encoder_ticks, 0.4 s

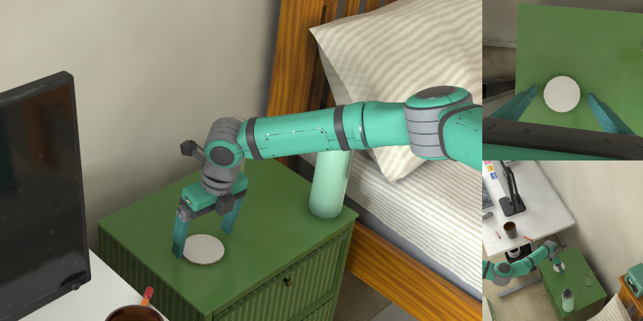R joints 39 68 -106 64 69 -60 39, 764 -77 31, 17 -2 -99, -8 -100 0, 116. Camera -99 791 1139, 54 -60 -59, -70 -71 9
2490,2827,846,2778,2837,1371,2491,116

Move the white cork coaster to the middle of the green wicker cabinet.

2482,2821,836,2759,2843,1387,2486,116
